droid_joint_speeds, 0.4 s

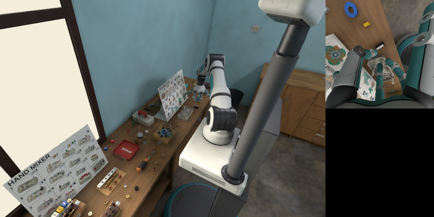R joints 63 61 67 0 51 -164, 367 -596 102, 0 0 -100, -20 98 0, 30, tips 0 -23 146, 113 -36 129, 13 19 147, -13 19 147, -112 -37 130. Torso joints 742. Base. Camera -15 674 958, 40 -69 -60, -86 -51 2

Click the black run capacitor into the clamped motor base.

[0.00, 0.13, -0.06, 0.00, -0.07, 0.00, 0.81, 0.000, 0.000, 0.000, 0.000, 0.000, 0.000, 0.000, 0.000, 0.000, 0.000, 0.000, 0.000, 0.000, 0.000, 0.000, 0.000, 0.000, 0.000, 0.000]
